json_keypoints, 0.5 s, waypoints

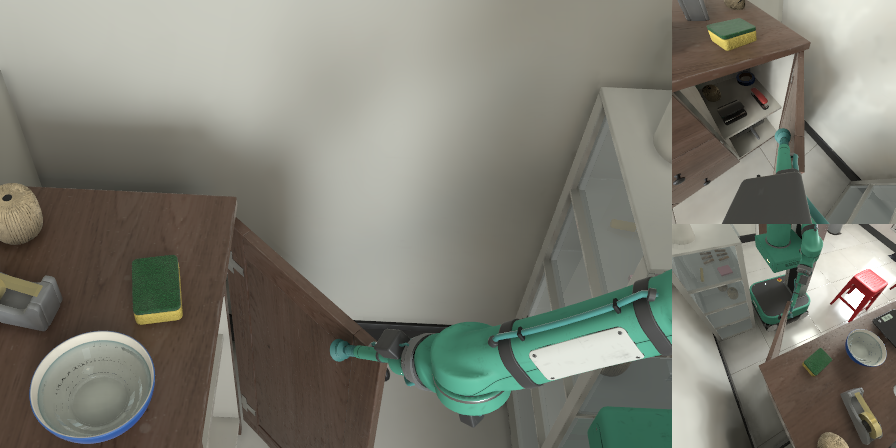R 272 550 740, 50 47 -73, 83 -50 24, 40. Camera -353 572 1758, 65 -1 -76, 3 -100 4
{"arm": {"points": [212.4, 493.1, 827.7, 247.4, 564.9, 733.2, 297.2, 534.7, 747.7]}}

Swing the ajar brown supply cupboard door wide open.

{"arm": {"points": [321.8, 413.2, 832.0, 343.2, 485.5, 734.0, 397.2, 463.3, 747.7]}}
